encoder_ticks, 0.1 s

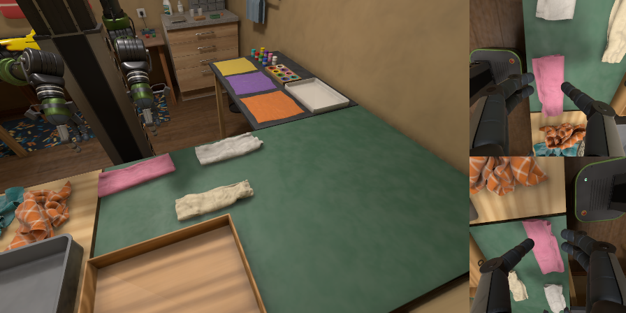R joints -44 -4 109 -32 -73 -133, 426 21 172, 9 0 -100, -100 4 -9, 42, tips 0 -30 146, 12 29 147, -12 29 147. L joints 9 -18 121 9 -59 167, 434 258 173, 9 0 -100, 99 -5 9, 42, tips 0 30 146, 12 -29 147, -12 -29 146. Torso joints 752. Base. Camera 1090 342 600, -68 21 -70, 33 94 -4
1549,2004,3284,1681,1220,537,42,0,-30,146,12,29,147,-12,29,147,2148,1848,3427,2153,1374,3948,42,0,30,146,12,-29,147,-12,-29,146,752,0,0,2048

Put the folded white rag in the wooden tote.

1547,2007,3281,1680,1218,539,42,0,-30,145,12,29,147,-12,29,147,2153,1849,3425,2159,1374,3943,42,0,31,146,12,-29,146,-12,-29,146,752,2,8,2048
